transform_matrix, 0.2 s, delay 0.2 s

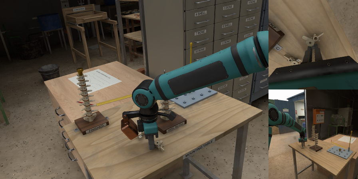R 797 192 16, 0 0 -100, -70 72 0, 10. Camera 338 740 605, 62 -66 -43, -76 -65 -10
matrix: -0.716 -0.698 -0.002 0.797 -0.698 0.716 -0.001 0.192 0.003 0.001 -1.000 0.016; gripper: 0.010

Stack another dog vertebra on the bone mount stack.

matrix: -0.819 -0.574 0.004 0.801 -0.574 0.819 0.004 0.182 -0.006 0.001 -1.000 0.056; gripper: 0.000
